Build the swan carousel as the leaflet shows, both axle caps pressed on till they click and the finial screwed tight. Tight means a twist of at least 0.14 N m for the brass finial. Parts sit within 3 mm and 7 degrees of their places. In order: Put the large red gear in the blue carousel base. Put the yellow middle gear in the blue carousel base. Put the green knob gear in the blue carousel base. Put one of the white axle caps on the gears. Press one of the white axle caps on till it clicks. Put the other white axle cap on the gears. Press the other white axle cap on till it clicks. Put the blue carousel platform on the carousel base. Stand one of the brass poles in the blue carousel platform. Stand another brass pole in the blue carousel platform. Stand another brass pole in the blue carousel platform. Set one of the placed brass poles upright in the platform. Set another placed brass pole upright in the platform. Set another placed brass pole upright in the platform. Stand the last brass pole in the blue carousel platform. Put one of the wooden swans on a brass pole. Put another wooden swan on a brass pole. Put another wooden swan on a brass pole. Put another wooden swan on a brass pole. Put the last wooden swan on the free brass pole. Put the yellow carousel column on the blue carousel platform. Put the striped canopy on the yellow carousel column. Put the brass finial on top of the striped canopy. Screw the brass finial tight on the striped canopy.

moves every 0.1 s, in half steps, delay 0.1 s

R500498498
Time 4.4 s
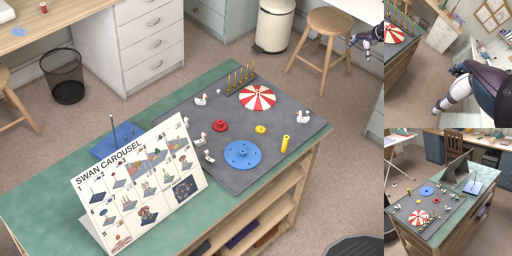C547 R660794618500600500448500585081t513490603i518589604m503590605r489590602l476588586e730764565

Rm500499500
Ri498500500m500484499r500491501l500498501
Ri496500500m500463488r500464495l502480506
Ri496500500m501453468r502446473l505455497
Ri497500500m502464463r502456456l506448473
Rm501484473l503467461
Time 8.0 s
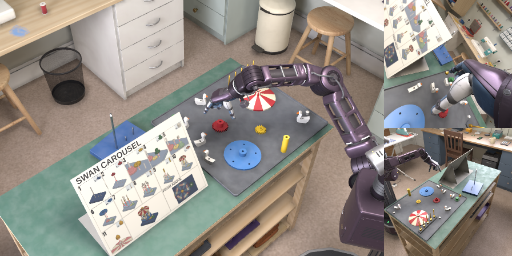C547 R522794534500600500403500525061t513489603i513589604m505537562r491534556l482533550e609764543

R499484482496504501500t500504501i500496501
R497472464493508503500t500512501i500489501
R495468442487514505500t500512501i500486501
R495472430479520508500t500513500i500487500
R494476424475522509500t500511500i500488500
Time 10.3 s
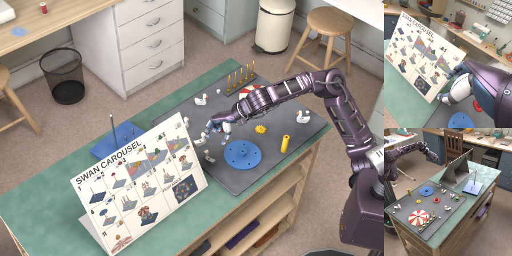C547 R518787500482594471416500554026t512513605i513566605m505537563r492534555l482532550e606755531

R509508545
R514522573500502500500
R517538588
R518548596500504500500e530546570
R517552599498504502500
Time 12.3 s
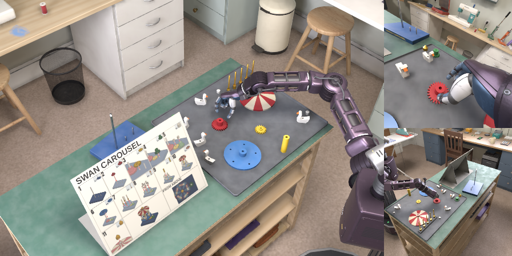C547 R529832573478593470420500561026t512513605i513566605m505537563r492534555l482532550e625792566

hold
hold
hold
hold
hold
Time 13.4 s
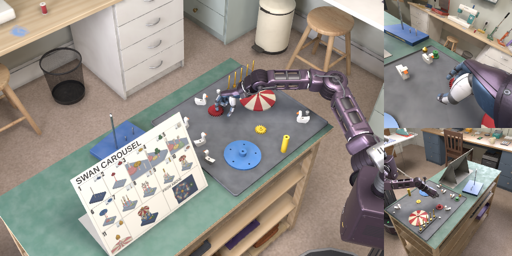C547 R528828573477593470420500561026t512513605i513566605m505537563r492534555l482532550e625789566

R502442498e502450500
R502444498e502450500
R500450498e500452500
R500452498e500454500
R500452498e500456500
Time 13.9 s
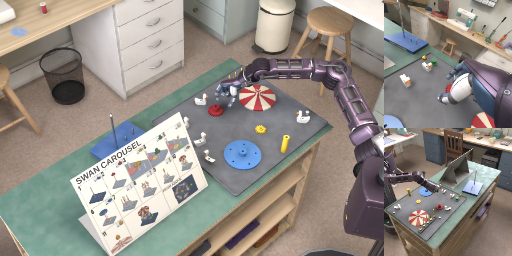C547 R528815573477593470421500561026t512513605i513566605m505537563r492534555l482532550e625777566

R502456498e502456500
R502460498e502460502
R502454498e502456502
R502450498e502454502
R502448498e502450500
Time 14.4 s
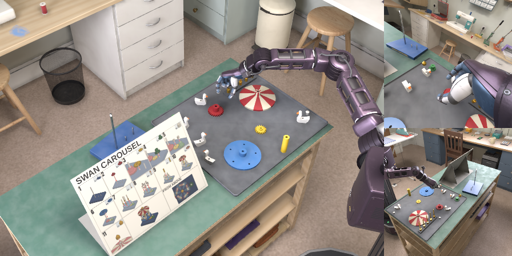C547 R528804573477593470420500561026t512513605i513566605m505537563r492534555l482532550e625765566

R502452498e500454500
R500454498e500456500
R500456498e500458500
R502462498e502460502
R501470496e502464502
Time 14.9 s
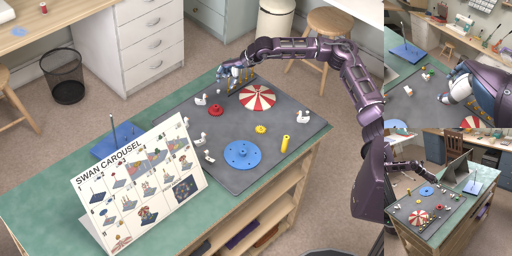C547 R528792573477593470420500561026t512513605i513566605m505537563r492534555l482532550e625754566

Re502480502
hold
hold
hold
R502496498
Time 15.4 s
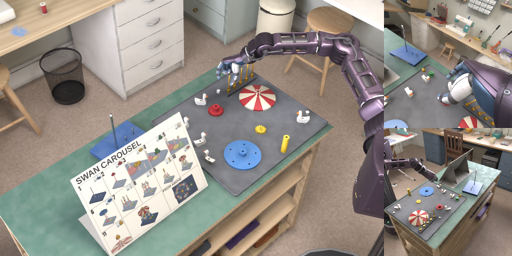C547 R528789573477593470420500561026t512513605i513566605m505537563r492534555l482532550e625749566

hold
B499499501
B495494506
B488485514
B480476522
B473468530
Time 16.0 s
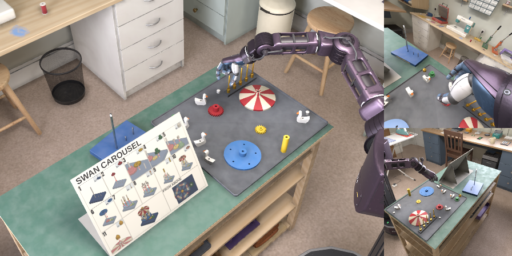C547 R528789572478593470419500559026t512513605i513566605m505537563r492534555l482532550e626749568

B467461537
B463455542
B461451546
B460449547
B460450547
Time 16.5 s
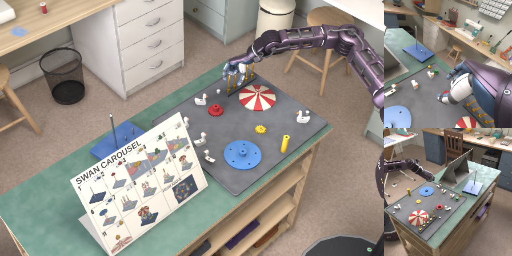C547 R535789571483593467412500547026t512513605i513566605m505537563r492534555l482532550e631749580

R499498496 B461452545
B464457541
B469462536
B474468530
B480477522
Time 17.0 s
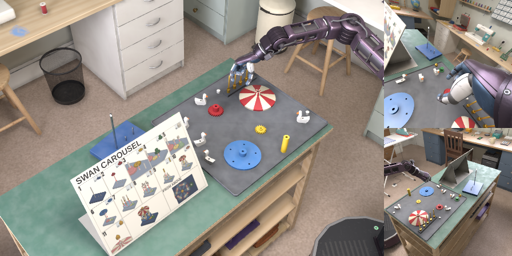C547 R542788571488593465405500532026t512513605i513566605m505537563r492534555l482532550e635749595

B487485514
B495494506
B498496504
B496491507
B492483513
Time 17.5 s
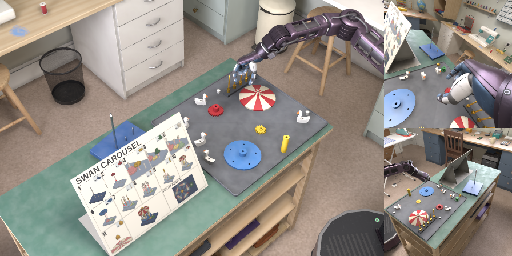C547 R544789571490593464404500527026t512513605i513566605m505537563r492534555l482532550e636749600

B489476519
B486469525
B483464529
B481459533
B480454537
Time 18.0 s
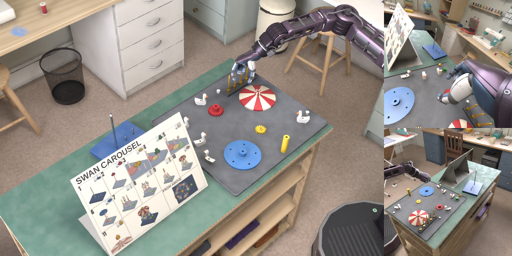C547 R543789573493593463402500520026t512513605i513566605m505537563r492534555l482532550e633749609

B478448541
B476445543
B474442545
B473439548
B473438549
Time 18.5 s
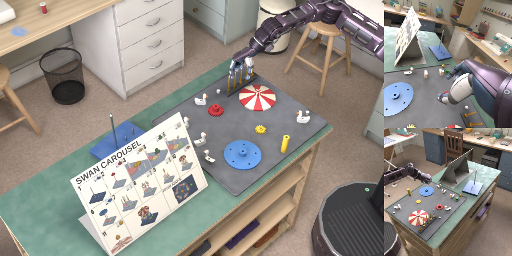C547 R542789577498593463400500504026t512513605i513566605m505537563r492534555l482532550e625749627

B473437550
B473437550
B473438550
B474440548
B475443545
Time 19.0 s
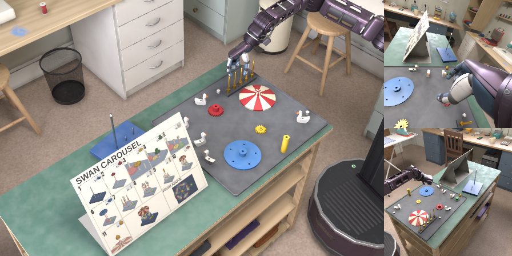C547 R540789582505593463401500486026t512513605i513566605m505537563r492534555l482532550e612749646

B476446543
B478450540
B480454536
B482459532
B484464528
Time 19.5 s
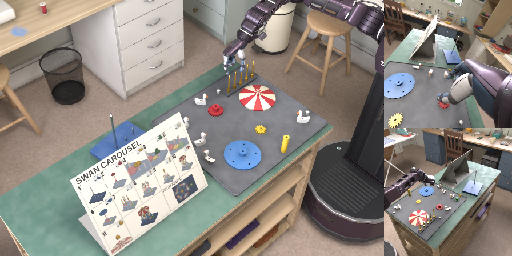C547 R537789585511593464405500470026t512513605i513566605m505537563r492534555l482532550e598749660

B486471524
B489477519
B493484513
B496490508
hold
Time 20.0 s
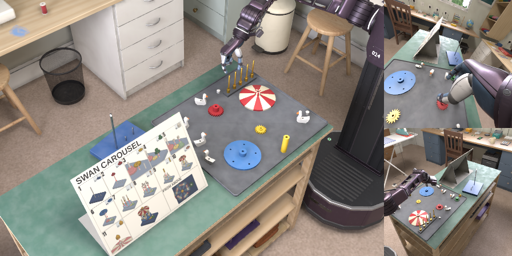C547 R535788587514593465407500462026t512513605i513566605m505537563r492534555l482532550e590749666

B498496503
B496491507
B493484512
B490477517
B488471522
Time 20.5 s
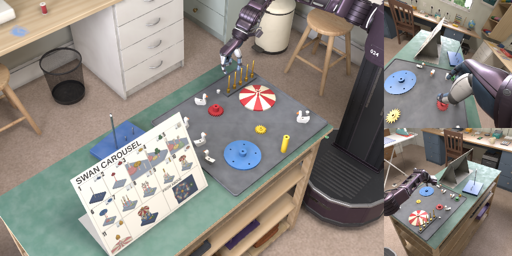C547 R535789587515593466408500460026t512513605i513566605m505537563r492534555l482532550e587749668

B487466526
B485461529
B483456533
B481452536
B480448539
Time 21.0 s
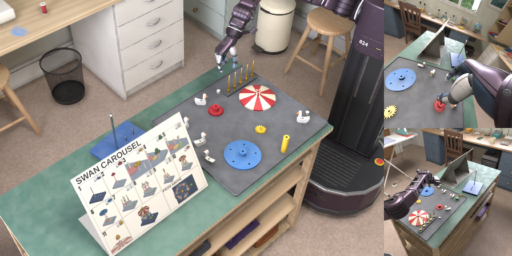C547 R531789589518593468413500451026t512513605i513566605m505537563r492534555l482532550e575749675

B479444542
B478442544
B477440545
B477438546
B477437547
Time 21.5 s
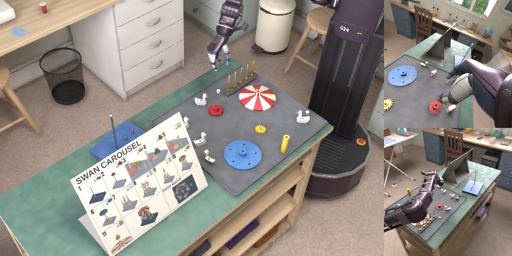C547 R525789591523593471422500438026t512513605i513566605m505537563r492534555l482532550e555749683

B476436548
B477437547
B477437547
B477439546
B478442544
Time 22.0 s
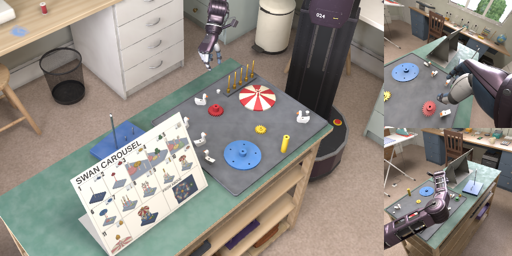C547 R518789593528593475434500425026t512513605i513566605m505537563r492534555l482532550e531749688

B479445541
B480449538
B481452536
B484457532
B485461529
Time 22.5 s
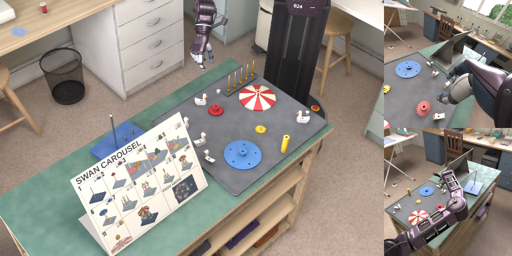C547 R512789593531593480446500416026t512513605i513566605m505537563r492534555l482532550e511749690

B487467525
B489473521
B492479516
B494485512
B496491507
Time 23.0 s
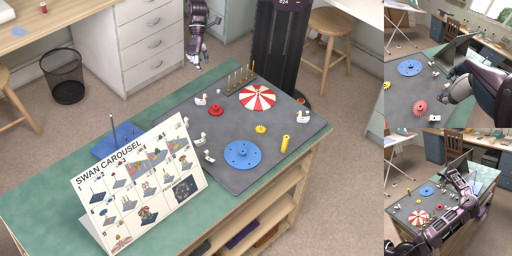C547 R509789593533593483454500411026t512513605i513566605m505537563r492534555l482532550e498749688

B498496503
B498495503
B497490508
B494482515
B492475520
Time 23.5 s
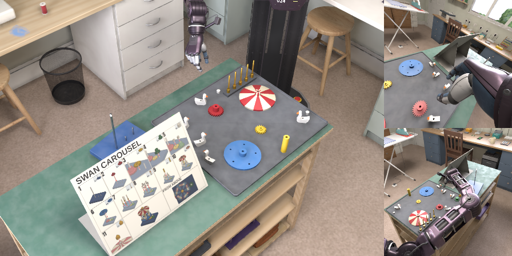C547 R509788592533593484456500410026t512513605i513566605m505537563r492534555l482532550e495749688

B490469525
B489464529
B487458534
B486452539
B485448542
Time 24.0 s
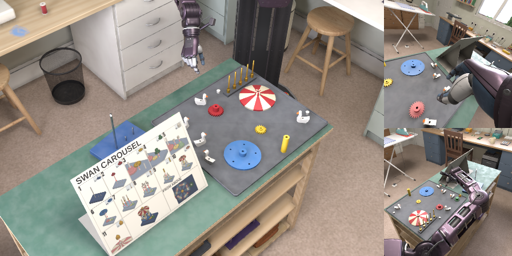C547 R506789589535593487465500406026t512513605i513566605m505537563r492534555l482532550e483749684

B484445544
B483442547
B482439549
B482438549
B482438550
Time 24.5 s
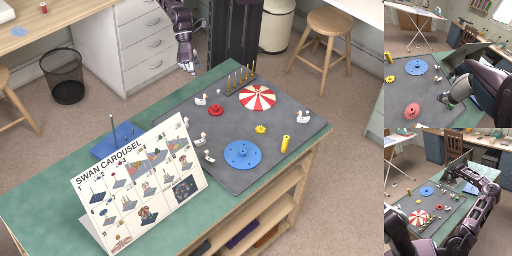C547 R502789584537593493482500402026t512513605i513566605m505537563r492534555l482532550e464749673

B482438550
B482439549
B482439549
B484443546
B485446543
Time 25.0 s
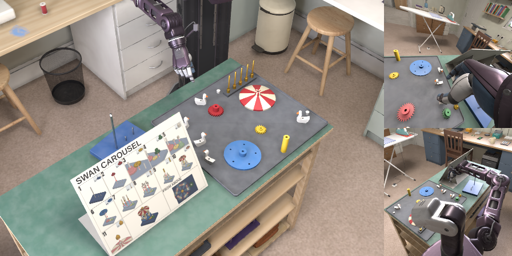C547 R498789578537593500501500400026t512513605i513566605m505537563r492534555l482532550e445749658

B485450541
B486455537
B487460532
B489465528
B491471524
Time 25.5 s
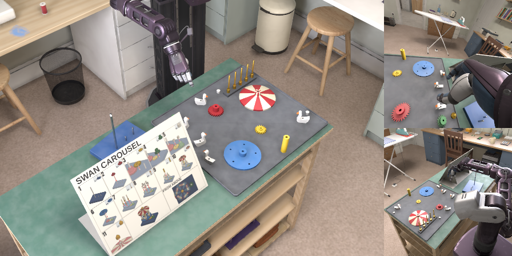C547 R497789572537593506515500401026t512513605i513566605m505537563r492534555l482532550e432749644

B493477518
B495484513
B497491507
B500495504
B507489509
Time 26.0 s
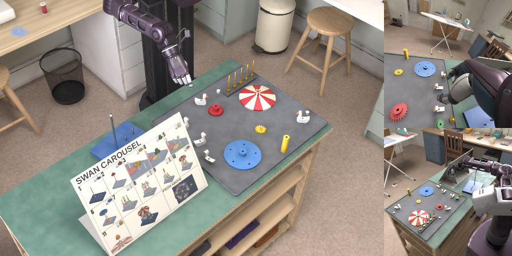C547 R496789570536593508522500402026t512513605i513566605m505537563r492534555l482532550e428749637

B515476518
B522464527
B526458531
B526458531
B520466525
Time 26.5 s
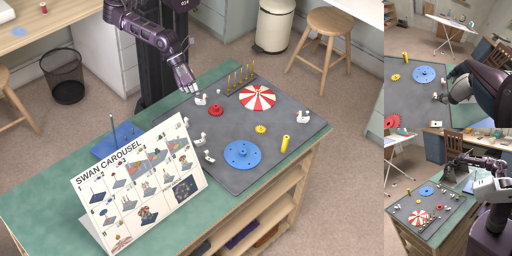C547 R503789556536593511529500404026t512513605i513566605m505537563r492534555l482532550e429749618

B513479516
hold
hold
hold
hold
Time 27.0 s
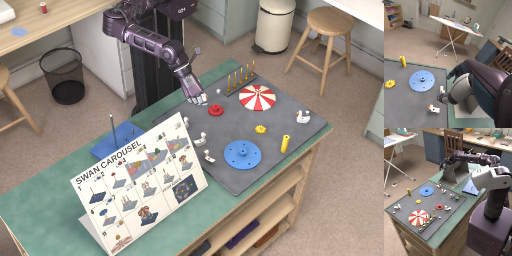C547 R508788547535593512534500406026t512513605i513566605m505537563r492534555l482532550e431749605

hold
hold
hold
hold
hold
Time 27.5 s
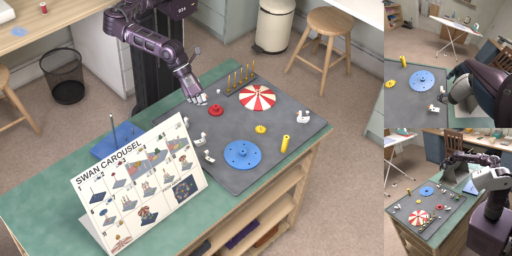C547 R508789547535593513533500406026t512513605i513566605m505537563r492534555l482532550e431749605

hold
R506506519500496500500
R511518537500492500500
R517540556500484500500
R520560563500474500500
R523572567500466500500
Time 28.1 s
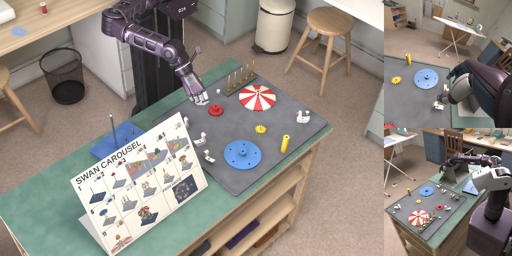C547 R510793553534593514539500408026t512513605i513566605m505537563r492534555l482532550e429751605

R523574565500464500500
R522572563500462500500
R519570559500462500500
R520574561502462500500
R522576561502464500500e513522493
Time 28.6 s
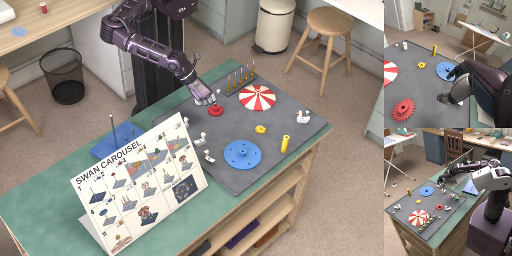C547 R515811569528593524565500424026t512513605i513566605m505537563r492534555l482532550e428758604

R521576559500470498500
R521574555500476500500
R516564544500486500500
R512548530e513528493
R507526515
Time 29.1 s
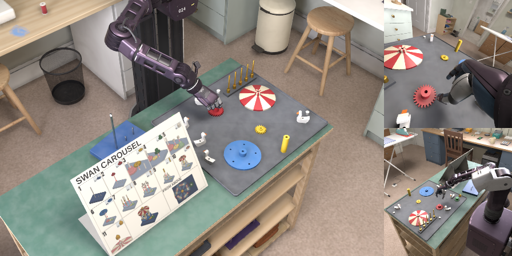C547 R520829582522593530581500441026t512513605i513566605m505537563r492534555l482532550e433764602

hold
R500500502
hold
hold
R502504512t500505499i500496500m500500499
R504508522t501519496i501483497m500500498r500500499l501501498
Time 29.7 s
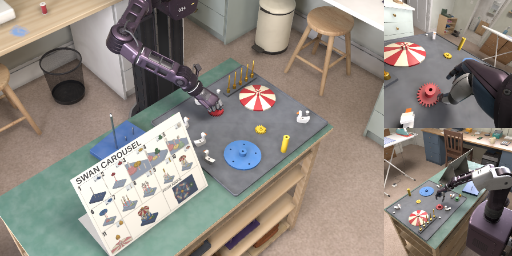C547 R520833584522593530581500441026t512513605i513566605m505537563r492534555l482532550e433766602

R505510528t500508499i500493500m500500499r499500500l501500500
R503510526t502520495i502481495m500500498r500500498l500500498
R504516522t500491502i499508502m500500501r500500501l500500501
R505524515
R509528513
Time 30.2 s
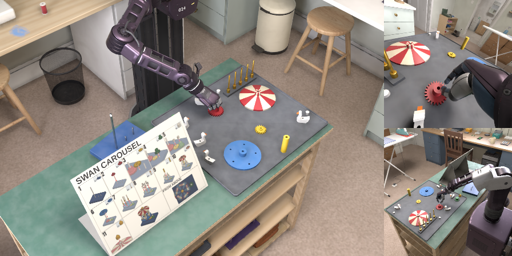C547 R521836589522593530581500441000t514530602i514550603m505537561r492534554l482533549e433767602

R508528511
R506522509
R503514507
R501506504500500500500
hold
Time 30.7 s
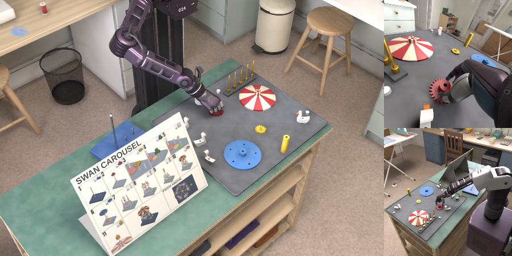C547 R523842591522593530581500441021t513516605i513562606m505537562r492534556l482533550e436770601

hold
hold
Rt500506500i500494500
hold
Ri500494500
Rt500505500i500494500
